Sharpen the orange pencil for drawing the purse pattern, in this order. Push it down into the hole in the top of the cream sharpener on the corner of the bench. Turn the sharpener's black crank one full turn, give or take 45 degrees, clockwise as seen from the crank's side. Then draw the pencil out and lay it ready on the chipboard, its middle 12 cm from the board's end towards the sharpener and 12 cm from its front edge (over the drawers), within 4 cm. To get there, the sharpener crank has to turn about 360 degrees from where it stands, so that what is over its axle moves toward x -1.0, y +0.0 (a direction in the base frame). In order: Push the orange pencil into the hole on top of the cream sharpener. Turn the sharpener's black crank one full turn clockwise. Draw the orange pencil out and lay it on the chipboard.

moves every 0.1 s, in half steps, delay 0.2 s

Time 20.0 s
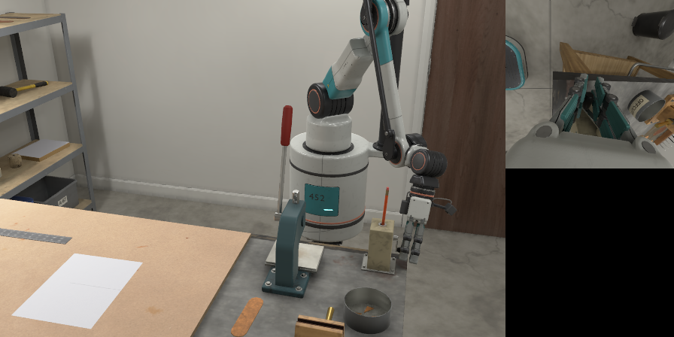C524 R603700553480593468473463411016e591554634

hold
hold
R500484500500498500523
hold
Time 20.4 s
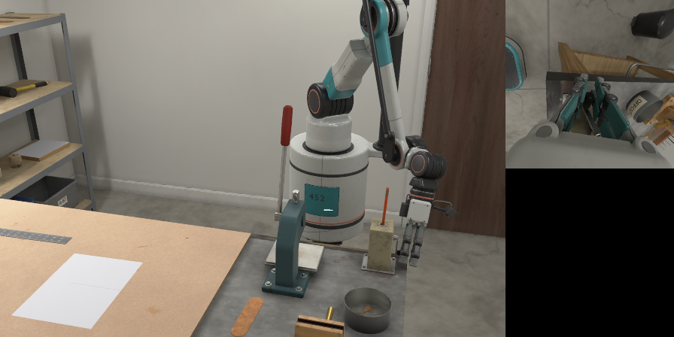C524 R602701551480592467473463411016e590554633

hold
R499492503
hold
hold
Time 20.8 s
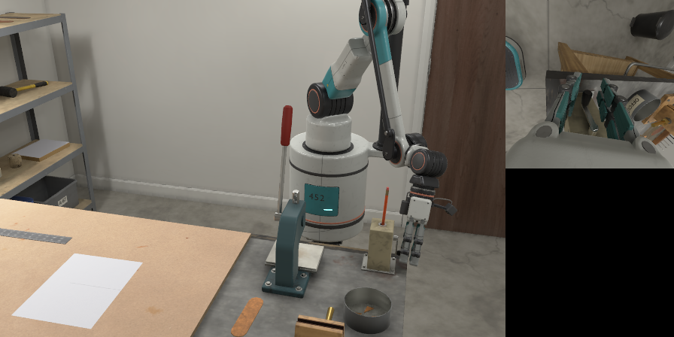C524 R602699551480592467473463411040e590553634

R501486506
R505464513
R519454512498494508500
R537458503492482521500
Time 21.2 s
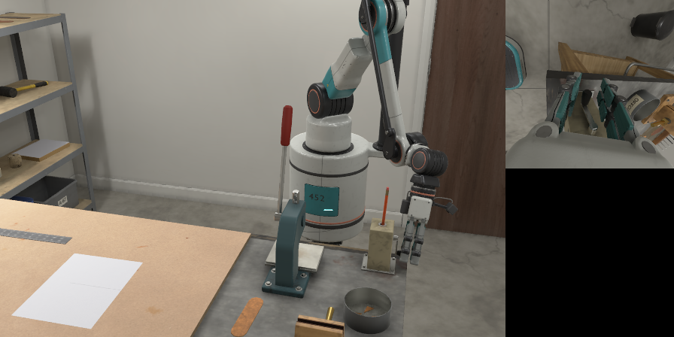C524 R603696552480592467473463411040e590551636

R543468502490470534500
R534474510489466544500
R515470528490464550500
R496458551494466552500
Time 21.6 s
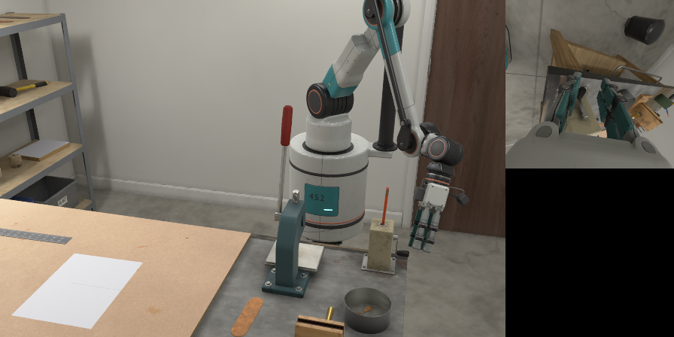C524 R610689553469586458496455411040e594550641

R482448560499468557500
R477442551504468558500
R469438535511472557500
R455436518517478555500
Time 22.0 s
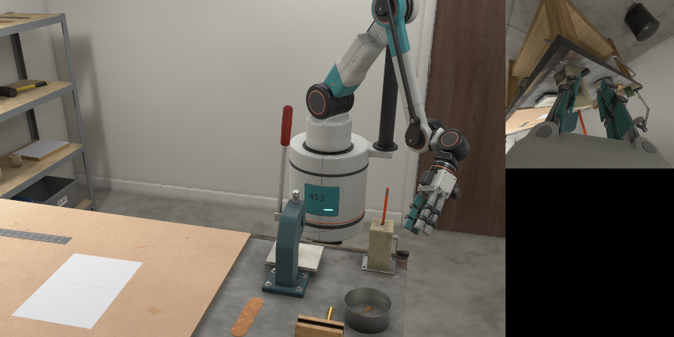C524 R609680563450567444538459417040e602549646

R446446507516482551500
R446464500513484546500
R450480490510488536500
R453490479504494523500
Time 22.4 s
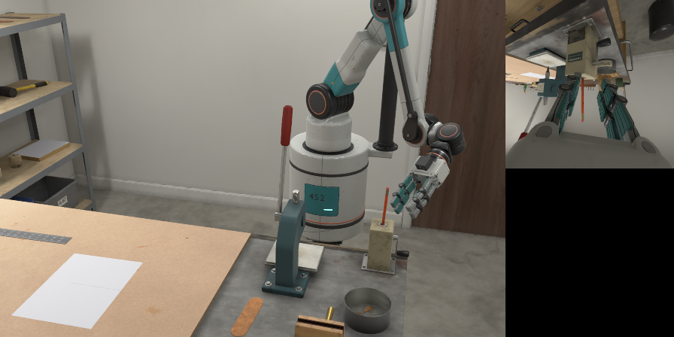C524 R599668566437550440563488423040e602546651

R456496477500496512500
R467496480500498504500
R480496486
R491498496
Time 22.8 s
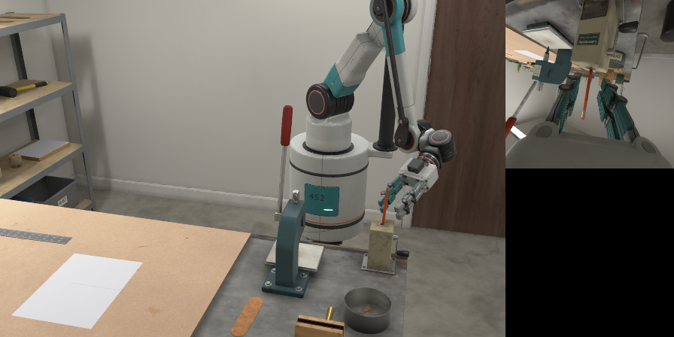C524 R590667561433542438568500427040e601548646

hold
hold
hold
hold
R498496501500500500460
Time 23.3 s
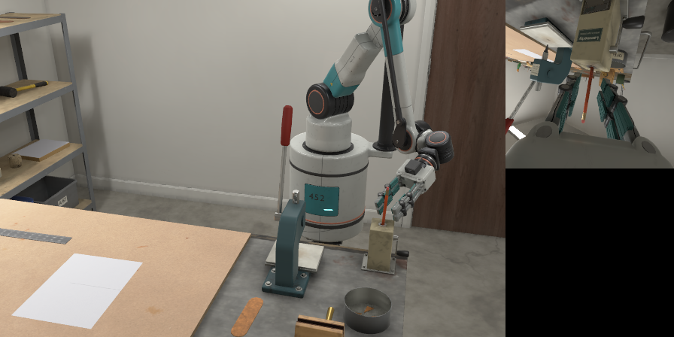C524 R588667559433542439568500426040e599549645

hold
hold
hold
hold
R499498503
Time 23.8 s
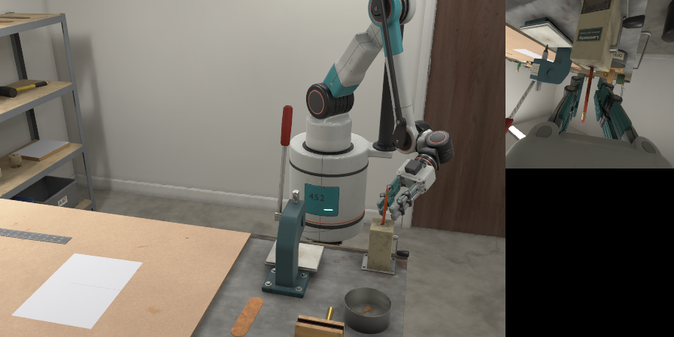C524 R588667559433542439568501426007e599549645

R501494502
R501476502
R499456503
R499440503
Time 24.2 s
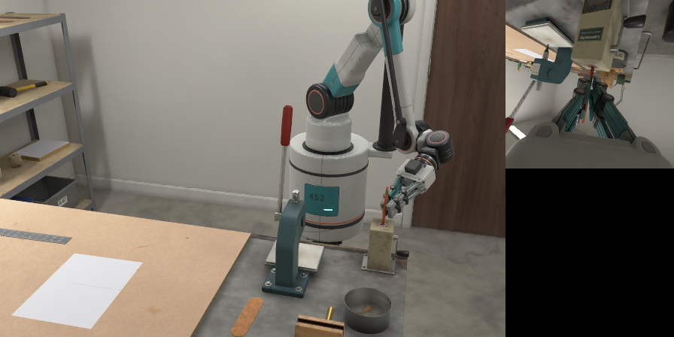C524 R588666559433542439568501426006e599548645

R496430500497500499500
R478430490489498497500
R455432476480496493500
R426442463469496491500
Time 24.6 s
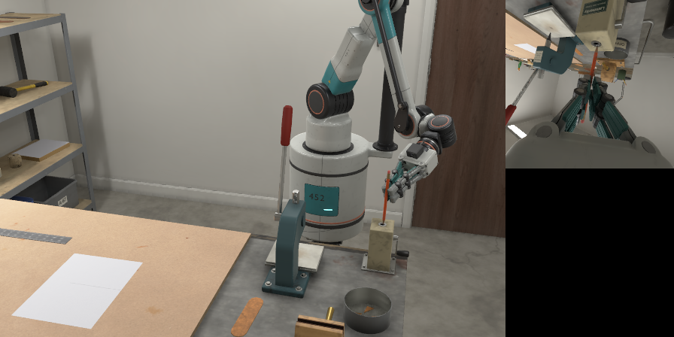C524 R588653559433542439567499426006e593541654

R405450459458494488500
R394452463452492487500
R388448476450492483500
R389438494450492479500
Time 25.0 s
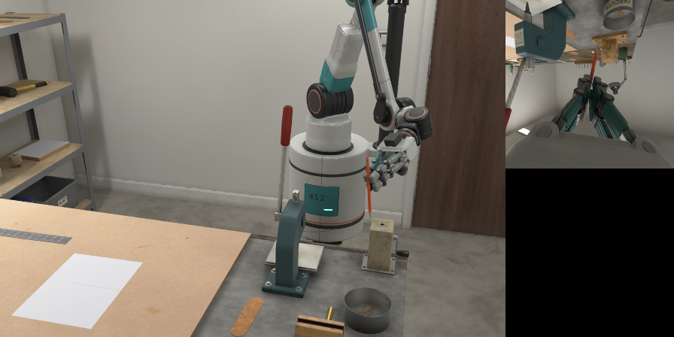C524 R571641549439531427569475432006e582536660

R396428509451492476500
R412414525450496472500
R430400535453502468500
R449388543459508466500
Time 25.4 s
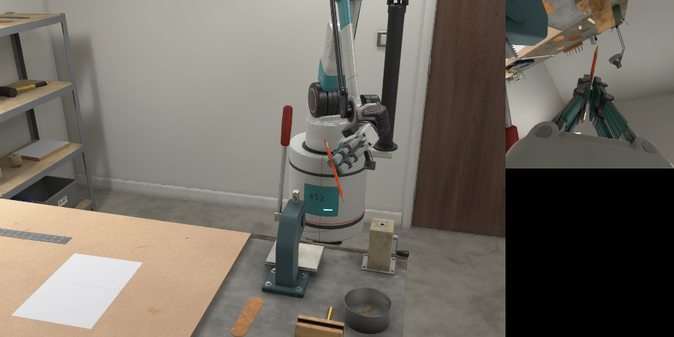C524 R546625548448511415562437454006e569531670

R459384548462510467500
R461386551462512467500
R457390554459512466500
R445396556458508465500
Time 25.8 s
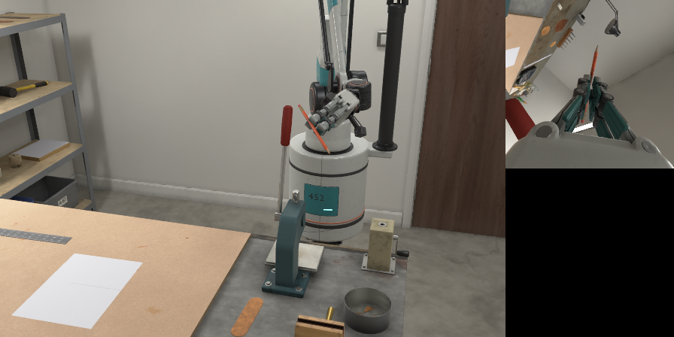C524 R537603556445503417542415469006e565528692

R431408560457504463500
R417434559460496461500
R403462556462490460500
R404496550470486457500
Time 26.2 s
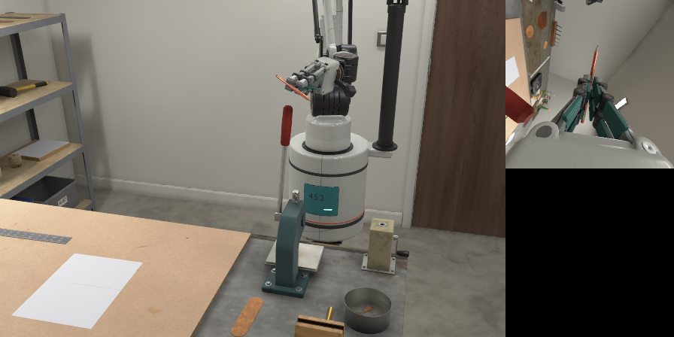C524 R522582569442497418510400497006e568532726

R414524547479482457500
R432530538485484463500
R457524526495492475500
R475520517500498484500
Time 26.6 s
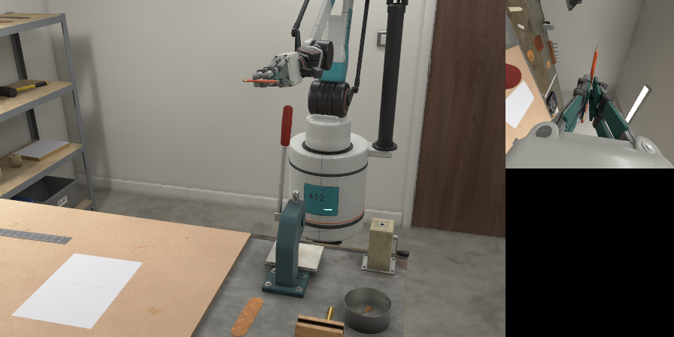C524 R503585578452499412478403513006e581534729

R480520517502498487500
R481520516502498487500
R482518513502498487500
R484516512500498488500
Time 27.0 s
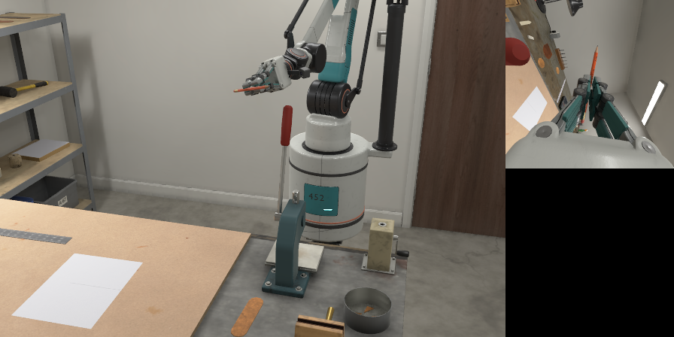C524 R499590580455504411467406513006e583534726

R483516515500498488500
R485516514500496488500
R480524514501496486500
R466556521506498471500
